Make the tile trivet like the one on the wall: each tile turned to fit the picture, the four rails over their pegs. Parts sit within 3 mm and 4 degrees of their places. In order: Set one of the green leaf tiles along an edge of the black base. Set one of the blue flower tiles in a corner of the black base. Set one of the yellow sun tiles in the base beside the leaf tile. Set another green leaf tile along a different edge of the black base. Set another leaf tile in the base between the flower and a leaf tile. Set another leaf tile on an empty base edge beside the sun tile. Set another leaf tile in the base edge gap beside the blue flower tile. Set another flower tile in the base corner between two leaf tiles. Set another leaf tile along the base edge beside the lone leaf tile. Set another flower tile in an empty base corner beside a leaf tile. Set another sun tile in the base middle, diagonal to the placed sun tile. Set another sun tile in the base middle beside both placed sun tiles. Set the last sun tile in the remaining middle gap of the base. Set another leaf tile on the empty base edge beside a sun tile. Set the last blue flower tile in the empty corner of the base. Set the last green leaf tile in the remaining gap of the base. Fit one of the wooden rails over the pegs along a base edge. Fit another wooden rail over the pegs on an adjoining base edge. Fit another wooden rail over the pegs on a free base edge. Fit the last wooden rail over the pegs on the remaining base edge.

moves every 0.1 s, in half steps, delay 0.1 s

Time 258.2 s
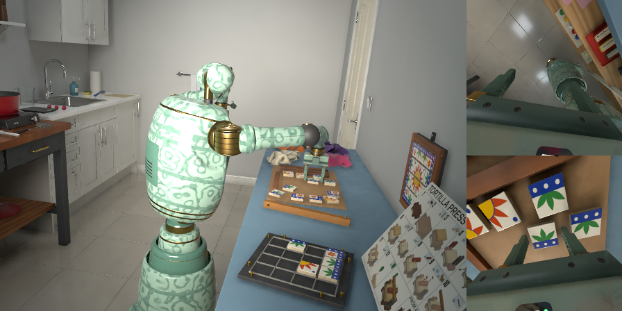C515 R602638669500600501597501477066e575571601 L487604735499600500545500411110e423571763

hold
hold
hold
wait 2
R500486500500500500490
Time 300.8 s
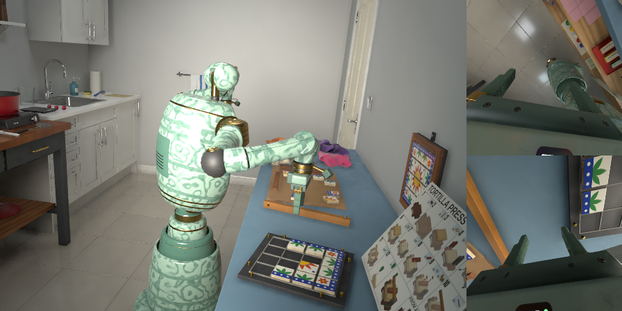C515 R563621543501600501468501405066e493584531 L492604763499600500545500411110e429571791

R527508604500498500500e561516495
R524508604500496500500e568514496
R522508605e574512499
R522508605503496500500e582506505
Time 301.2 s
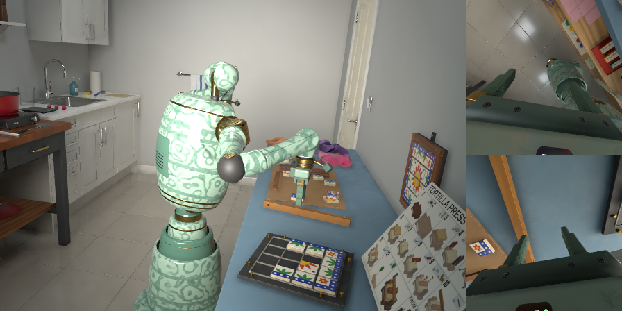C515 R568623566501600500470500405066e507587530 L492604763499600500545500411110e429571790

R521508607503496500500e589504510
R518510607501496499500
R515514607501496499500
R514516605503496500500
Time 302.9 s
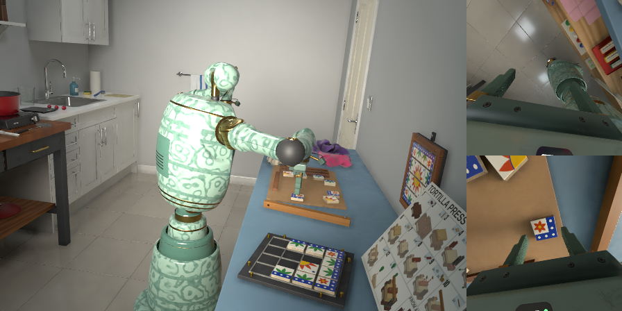C515 R574632612500600501476501403066e550574543 L492604763499600500545500411110e429571790

R500528497
R500526497
R500516500
R500508500
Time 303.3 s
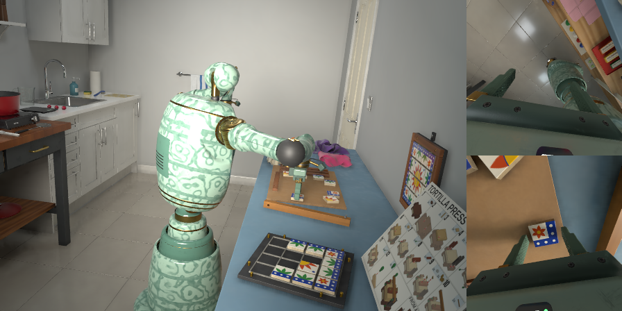C515 R575638612500600501476501403066e551574543 L492604763499600500545500411110e429571790

R500504500
hold
hold
R499500499500500500477
hold
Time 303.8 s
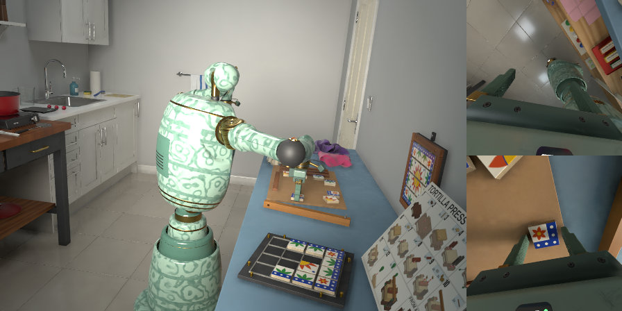C515 R575639612500600501476501403066e551574543 L492604763499600500545500411110e429571790

hold
hold
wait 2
R500486500500500500490
R500474497
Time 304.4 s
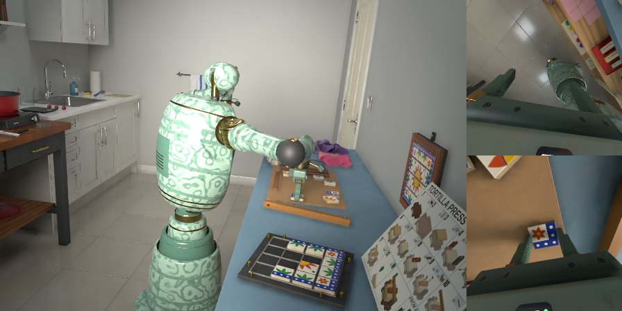C515 R575638612500600501476501403049e551574543 L492604763499600500545500411110e429571791

R499466487
R497462473
R496464449500502500500
R495472428500504500500e429542465
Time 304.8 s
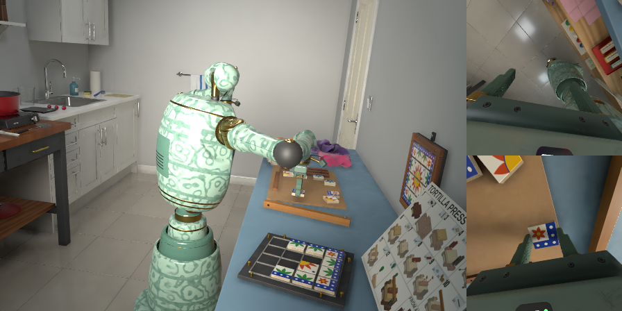C515 R574631608500600501476501403049e544577539 L492604763499600500545500411110e429571790

R490480408e412556465
R487486396497504500500
R483492392
R481498389497504500500
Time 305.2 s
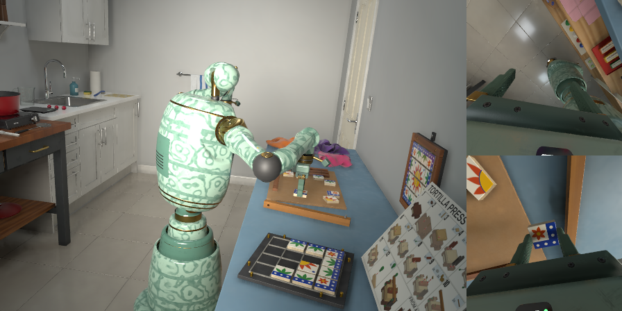C515 R573627590500600502474502403049e528586533 L492604763499600500545500411110e429570790

R481500389
R479500390497502500500e415504495
R476498390497504500500e422502499
R472500392
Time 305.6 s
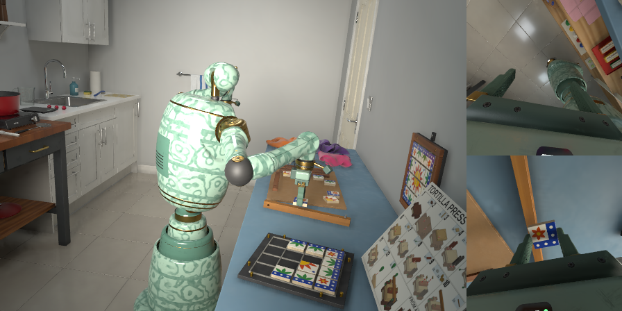C515 R569627566501600502472502404049e507589530 L492604763499600500545500411110e429571790

R471500393497502500500
R469500392497502500500
R466500391499504501500e449484507
R463500394499504501500e453488509
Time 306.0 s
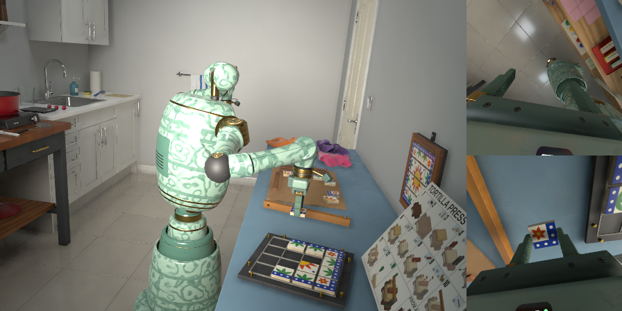C515 R563627543501600501470502405049e492587531 L492604763499600500545500411110e429570790

R461498394e459486509
R459498396497502500500e466484507
R456500395497504500500e477484505
R453500398e480484505
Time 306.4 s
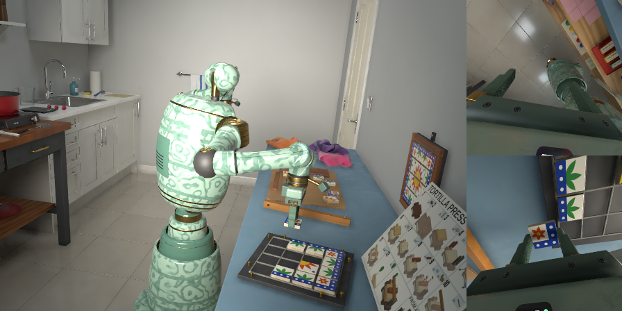C515 R553627518501600501468502405049e482583533 L492604763499600500545500411110e429571790

R452500400499502501500e489484502
R451500401499504501500
R449506399
R446510402497502500500
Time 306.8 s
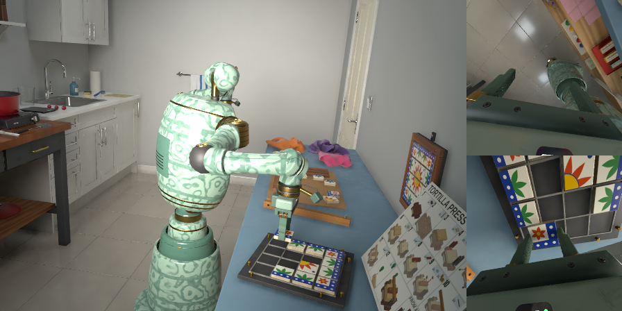C515 R543627496501600502465502406049e481579533 L492604763499600500545500411110e429571790

R452512414497502500500e513498496
R457514428497504500500e519506493
R464516441
R472514452499502501500
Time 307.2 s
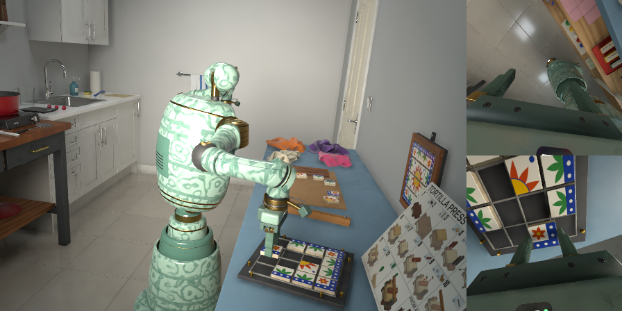C515 R533630479502600501463502407049e484580532 L492604763499600500545500410110e429571791

R481510468499502501500
R488506481
R495504491
hold
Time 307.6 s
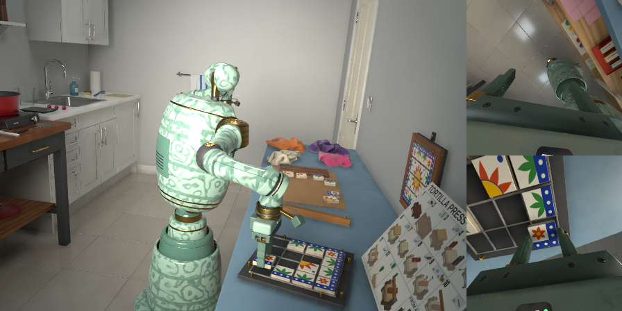C515 R529632473501600501462501407049e486579532 L492604763499600500545500411110e429571791

hold
hold
hold
R499506499
R499514499500500497500
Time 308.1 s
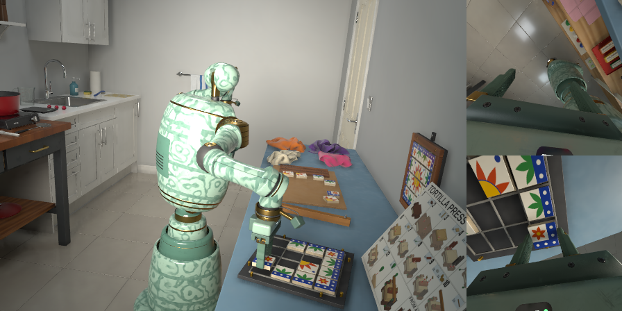C515 R529633472501600500462501407049e487580532 L492604763499600500545500411110e429571791

R501516499
R500516500500502497500
R500512500
R499508499
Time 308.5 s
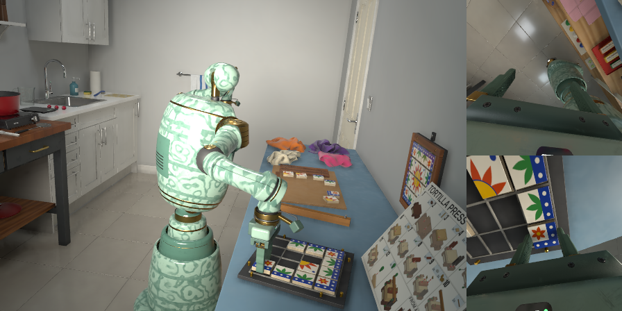C515 R529636472503600501462502408049e486582532 L492604763499600500545500411110e429571791

hold
R500500500
hold
hold
R500500500500500500510
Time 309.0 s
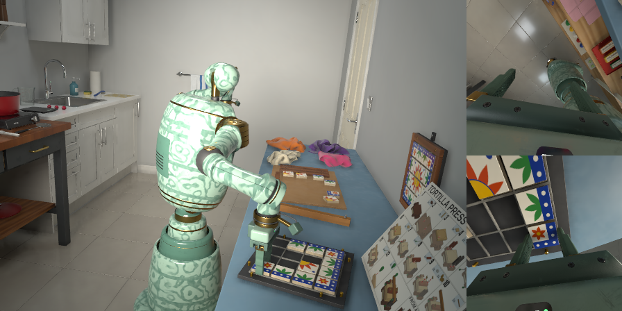C515 R529637472503600501462502408049e486582532 L492604763499600500545500411110e429571791

R500500500500500500507
hold
hold
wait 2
R500486500
